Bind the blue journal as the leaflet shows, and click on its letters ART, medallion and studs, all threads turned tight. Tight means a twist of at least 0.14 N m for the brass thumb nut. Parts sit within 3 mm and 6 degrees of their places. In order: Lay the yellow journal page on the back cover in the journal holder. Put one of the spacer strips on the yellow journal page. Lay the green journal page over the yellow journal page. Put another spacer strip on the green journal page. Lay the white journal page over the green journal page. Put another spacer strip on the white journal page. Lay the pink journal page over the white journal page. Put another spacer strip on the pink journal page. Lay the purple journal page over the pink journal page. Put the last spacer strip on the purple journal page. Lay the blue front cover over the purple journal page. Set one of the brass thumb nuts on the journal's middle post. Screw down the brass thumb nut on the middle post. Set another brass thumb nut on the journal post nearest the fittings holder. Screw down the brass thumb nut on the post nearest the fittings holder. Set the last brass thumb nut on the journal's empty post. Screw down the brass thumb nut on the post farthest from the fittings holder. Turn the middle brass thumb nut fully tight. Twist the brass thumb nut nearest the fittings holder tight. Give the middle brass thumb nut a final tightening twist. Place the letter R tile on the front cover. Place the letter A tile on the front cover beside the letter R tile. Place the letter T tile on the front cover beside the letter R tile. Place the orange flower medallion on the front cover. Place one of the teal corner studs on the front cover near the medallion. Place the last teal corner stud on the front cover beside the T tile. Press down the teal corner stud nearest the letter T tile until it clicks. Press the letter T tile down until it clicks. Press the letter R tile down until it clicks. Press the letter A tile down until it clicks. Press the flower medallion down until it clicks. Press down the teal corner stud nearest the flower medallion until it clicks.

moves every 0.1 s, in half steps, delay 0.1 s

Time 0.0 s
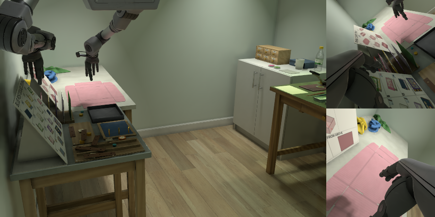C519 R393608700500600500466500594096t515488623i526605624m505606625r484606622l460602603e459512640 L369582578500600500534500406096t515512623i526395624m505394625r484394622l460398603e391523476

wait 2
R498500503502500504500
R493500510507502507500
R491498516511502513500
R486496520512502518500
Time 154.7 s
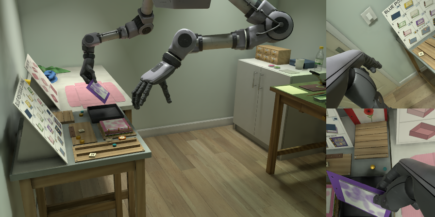C519 R407607665561564454427568497000t515540624i521554626m505553626r488543556l472540551e473535701 L492582501500600500594500534096t515512623i526395624m505394625r484394622l460398603e595523523

B501505513
B502510527
R501500498 B503514542
B504519553
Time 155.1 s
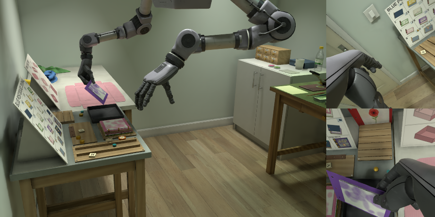C519 R402607653565564458427568491000t515540624i521554626m505553626r488543556l472540551e466534694 L499582496500600500591500541096t515512623i526395624m505394625r484394622l460398603e600523525

B504522563
B505525570
B505526573
B505526574
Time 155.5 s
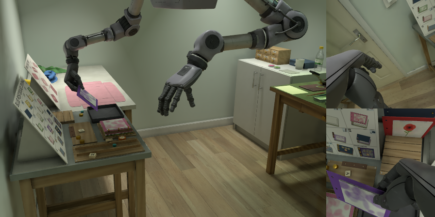C519 R395607623571564470430568479000t515540624i521554626m505553626r488543556l472540551e448535671 L518582485500600500583500556096t515512623i526395624m505394625r484394622l460398603e614523533

B504525572
B504522564
B504520557
B503516546
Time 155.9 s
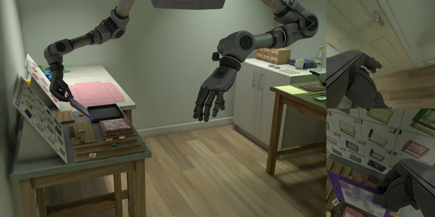C519 R394607586576564486436568465000t515540624i521554626m505553626r488543556l472540551e436535646 L543582478500600500569500572096t515512623i526395624m505394625r484394622l460398603e626523544

B502511533
B501506519
R499500502500502500500
hold
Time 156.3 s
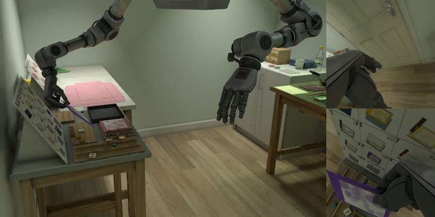C519 R396607571577564492439568460000t515540624i521554626m505553626r488543556l472540551e433535637 L554582476500600500562500578096t515512623i526395624m505394625r484394622l460398603e630523548

hold
hold
hold
R517514524510506490500
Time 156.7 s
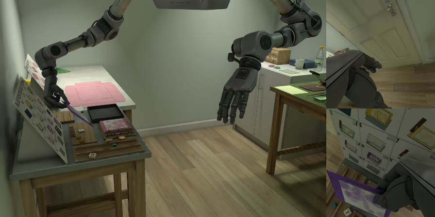C519 R396607572577564492439568460000t515540624i521554626m505553626r488543556l472540551e434534637 L553582476500600500563500578096t515512623i526395624m505394625r484394622l460398603e630523548

R536530553521512478500
R552542576528516468500
R560550592534518463500t503526489i499483493
R566556601539520459500
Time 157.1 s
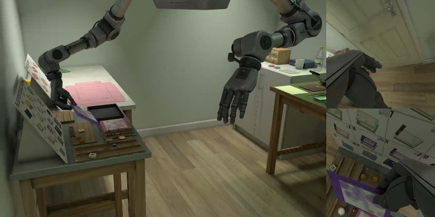C519 R405614584586550493450583478000t515540624i521554626m505553626r488543556l472540551e437536639 L553581476500600500563500578096t515512623i526395624m505394625r484394622l460398603e630523548

R567556599539520459500
R565554598538520461500
R563552594534518463500
R551540573528512471500
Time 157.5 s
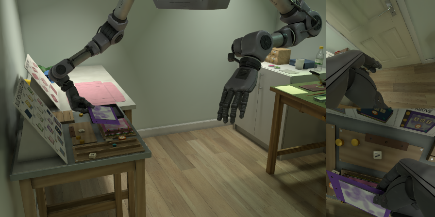C519 R419625606596524489477597510000t515540625i521554626m505553626r488543556l472540551e441541634 L553582476500600500563500578096t515512623i526395624m505394625r484394622l460398603e630523548

R530522541517506483500
R510508517507502493500
R504502505
hold
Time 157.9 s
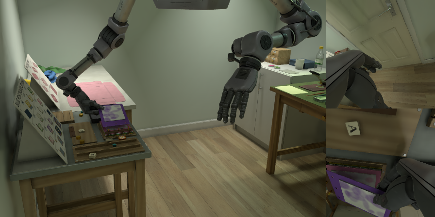C519 R425629614598514486489597521000t515540625i521554626m505553626r488543556l472540551e441543630 L553582476500600500563500578096t515512623i526395624m505394625r484394622l460398603e630523548

hold
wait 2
R499500502
hold
R499500502
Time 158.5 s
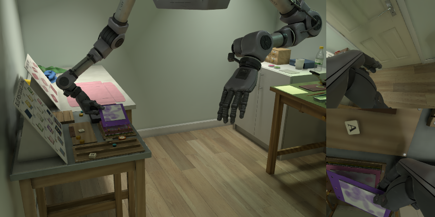C519 R425629614598514487489597521000t515540625i521554626m505553626r488543556l472540551e441543630 L553582476500600500563500578096t515512623i526395624m505394625r484394622l460398603e630523548

hold
hold
R503502490
R507502476498500499500
R513504465496498499500
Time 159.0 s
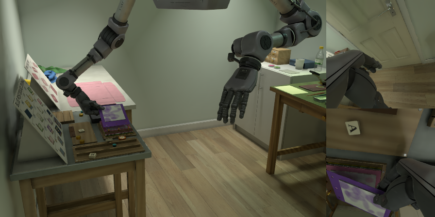C519 R426629612598514487489597521000t515540625i521554626m505553626r488543556l472540551e441544629 L553582476500600500563500578096t515512623i526395624m505394625r484394622l460398603e630523548

R513504460496498499500
R512502466497498498500
R507502476
R504500488498500499500
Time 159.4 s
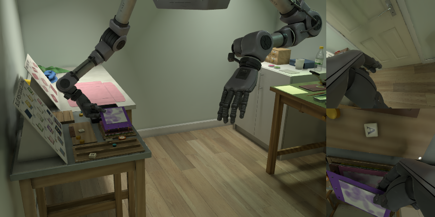C519 R429630605598513488490598518000t515540625i521554626m505553626r488543556l472540551e443546627 L553582476500600500563500578096t515512623i526395624m505394625r484394622l460398603e630523548

hold
R500500500
hold
hold
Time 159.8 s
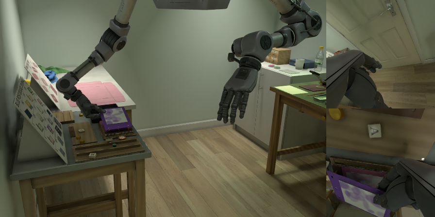C519 R429630605598512488490598518000t515540625i521554626m505553626r488543556l472540551e443546626 L553582476500600500563500578096t515512623i526395624m505394625r484394622l460398603e630523548

R502504501
R502508501499500502500
R501508498
R500508500502500501500
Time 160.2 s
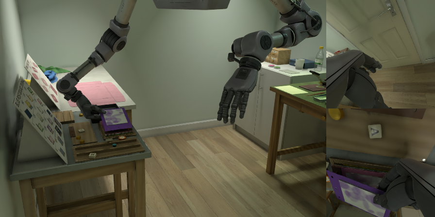C519 R429631605598513488489598517000t515540625i521554626m505553626r488543556l472540551e443546626 L554582476500600500563500578096t515512623i526395624m505394625r484394622l460398603e630523548

R500504497508500503500
R501498496512500504500
R502498497509500504500
R502500497
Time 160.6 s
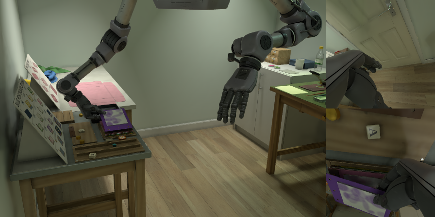C519 R429632604598516489487596523000t514540625i521553626m505553626r488543556l472540551e445547626 L553582476500600500563500578096t515512623i526395624m505394625r484394622l460398603e630523548

hold
hold
hold
R500500503
R499502504500498500500
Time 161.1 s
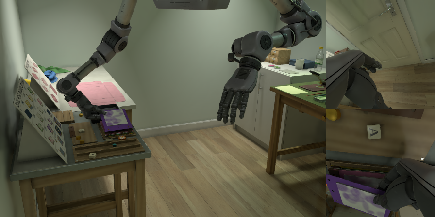C519 R429632604598516489487596523000t514540625i521553626m505554626r488543556l472540551e445547626 L553582476500600500563500578096t515512623i526395624m505394625r484394622l460398603e630523548

R499502504
hold
R502502501
hold
R500500500
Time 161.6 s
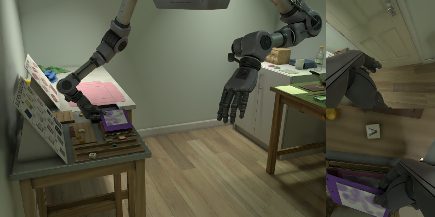C519 R429632605598516489486596523000t514540625i521553626m505554626r488543556l472540551e445547626 L553582476500600500563500578096t515512623i526395624m505394625r484394622l460398603e630523548

hold
hold
R500502500500496500500
R498502499
R498502499500496500500
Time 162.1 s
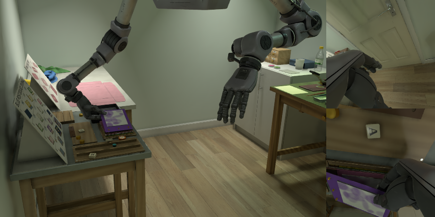C519 R429632605598516491486596523000t515540625i521553626m505553626r488543556l472540551e445547625 L554582476500600500563500578096t515512623i526395624m505394625r484394622l460398603e630523548

hold
hold
hold
R501498496507500505500t502513495i499491497m500494497
R502498494511502513500t499500500i500499500m500499500
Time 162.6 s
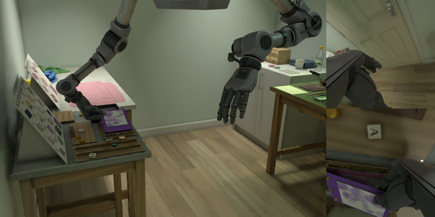C519 R429632605598517492485596523000t515540625i521553626m505554626r488543556l472540551e445548625 L553582476500600500563500578096t515512623i526395624m505394625r484394622l460398603e630523548

R500502497504502522500t500499500i500501500m500501500
R497506498494500530500
R497508498488498534500t501500499i500501499m500501499
R496508499486500534500t501500500i500501500
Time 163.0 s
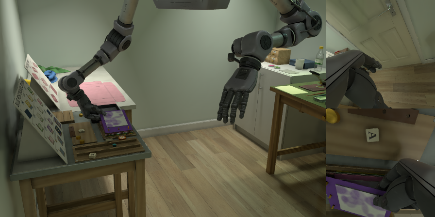C519 R428634604594534492468592524003t514537625i521555626m505555627r488543556l472540551e451545635 L553582476500600500563500578096t515512623i526395624m505394625r484394622l460398603e630523548

R493506500484500533500t501496500i500505500m500505500
R490504497482498532500t501493500i501509499m500508500r500498505l500499504
R486502495486498530500t500495499i501506499m500505499r500497506
R482498494493500524500t500498499i500502499r500498507l500499505
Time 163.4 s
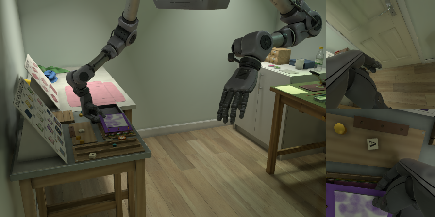C519 R426636603581557488444582512016t515532625i522563625m505562626r489541560l473539554e456540645 L554582476500600500563500578096t515512623i526395624m505394625r484394622l460398603e630523548

R477482491496500517500t500501500i500499500r500499505l500499504
R472466488500498514500m500499500r500500504l500499504
R458456483501490530500
R452458478500486544500
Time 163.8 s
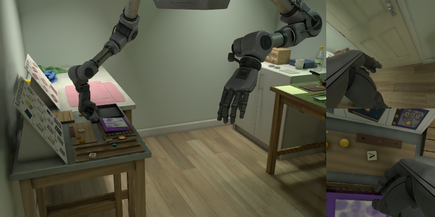C519 R420631601574566488434575510014t515532624i522562625m505562625r489540565l473538559e456536650 L553582476500600500563500578096t515512623i526395624m505394625r484394622l460398603e630523548

R468472482498488533500
R490490493499496512500
hold
hold
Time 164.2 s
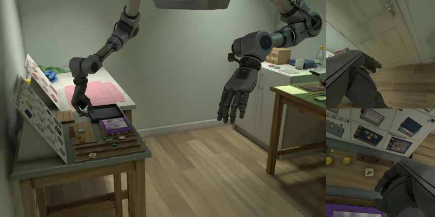C519 R414627598560579492421561505014t515533625i522562625m505561625r489540566l473538559e457534652 L553582476500600500563500578096t515512623i526395624m505394625r484394622l460398603e630523548

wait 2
Rt500495501i501506502m500497498
Rt499482502i502520503m500486485
Rt499467501i503534501m500482468
Rt500463498i503534497m500489459
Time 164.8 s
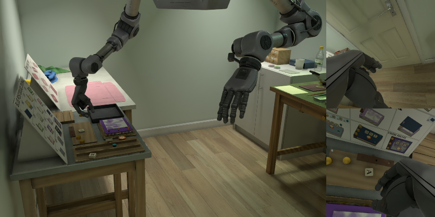C519 R414627598561579492421561505027t515521626i523576628m505551615r489540566l473538559e457534652 L553582476500600500563500578096t515512623i526395624m505394625r484394622l460398603e630523548

Rt501473496i502522496m500498469
Rt501486497m500500483
Rm500500493
Rm500499497
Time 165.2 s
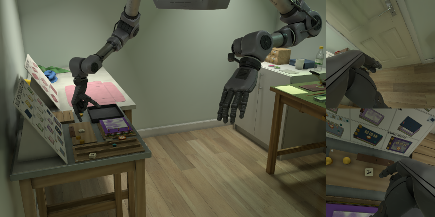C519 R414627598561579492421561505070t515489623i526604625m505544576r489540566l473538559e457534652 L553582476500600500563500578096t515512623i526395624m505394625r484394622l460398603e630523548

hold
R498500499t500501500i500495501
R494504498501498506500t500505501i499492501
R490506497499496512500t500508501i499490500
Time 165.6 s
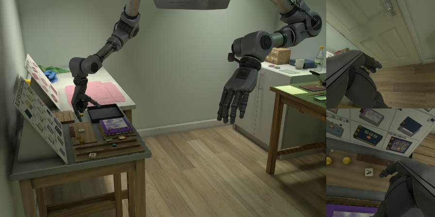C519 R413627598559580493420560505066t515490623i525599626m505543574r489540566l473538559e458535652 L553582476500600500563500578096t515512623i526395624m505394625r484394622l460398603e630523548

R486508495500494517500t500510501i499490500
R480512493501492520500t499510500i499490495
R480512491501492520500t500510496i500490491
R479512492499494522500t500510491i499491487
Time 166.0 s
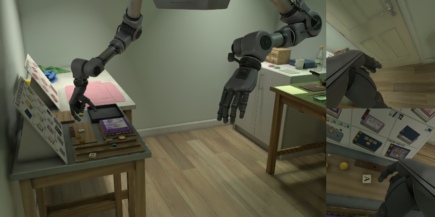C519 R409630597548587496412548500045t515503624i524584621m505543574r489540566l473538559e462538649 L553582476500600500563500578096t515512623i526395624m505394625r484394622l460398603e630523548

R480512493499494522500t500510487i499491489
R480514493499492522500t500510488i499491494
R480514493499492522500t500510493i500496498
R479512492501494523500t500508497i500497499
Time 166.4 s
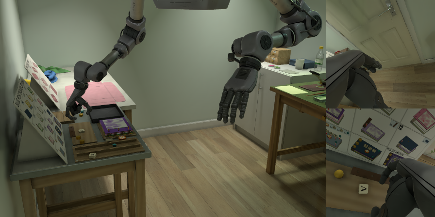C519 R404633596534594498406534495027t515517610i523574610m505543574r489540566l473538559e466541646 L553582476500600500563500578096t515512623i526395624m505394625r484394622l460398603e630523548

R480512493501494523500t500503499i500497499
R480514493499494522500t500503500
R480514493499492522500t501503499i500497499m500500499
R479514492499492522500t500500499i500499500m500501500
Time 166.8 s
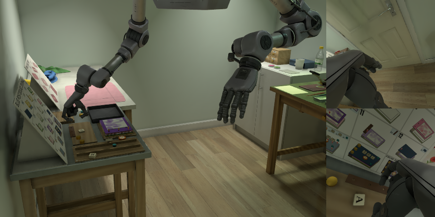C519 R398636594516599499402516489019t516523608i523570609m505543574r489540566l473538559e470545642 L553582476500600500563500578096t515512623i526395624m505394625r484394622l460398603e630523548

R480514493499494522500t500500499i500499500m500501500
R482514494499494522500t500505499i499494498m500500498r500500498l500500499
R482514494501494520500t500500501i500500501m500499500r500500501l500499500
R486518495500496514500t500500501i500502501r500500501
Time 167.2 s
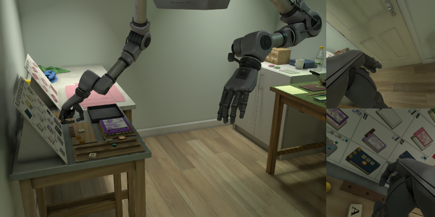C519 R394639593503600500401503485016t516525608i523567608m505544573r489540565l473538559e472547638 L554582476500600500563500578096t515512623i526395624m505394625r484394622l460398603e630523548

R494520498500498507500m500500501l500500501
R498518499t500499500
R500512500
R500508500
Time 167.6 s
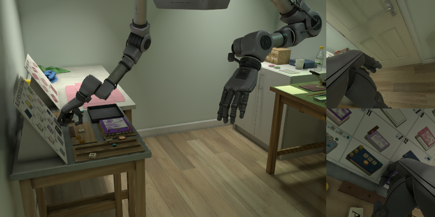C519 R393643592500600500401500484019t516523608i523570610m505543574r489540566l473538560e472549636 L553582476500600500563500578096t515512623i526395624m505394625r484394622l460398603e630523548

hold
hold
hold
R499504502500498500500
R499510502498498499500
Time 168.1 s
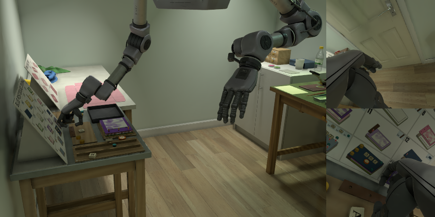C519 R393644593500600500401500484019t516523608i523570610m505544574r489540566l473538560e472549635 L553582476500600500563500578096t515512623i526395624m505394625r484394622l460398603e630523548

R499516502
R499518502496498499500
R499518502
R499514502
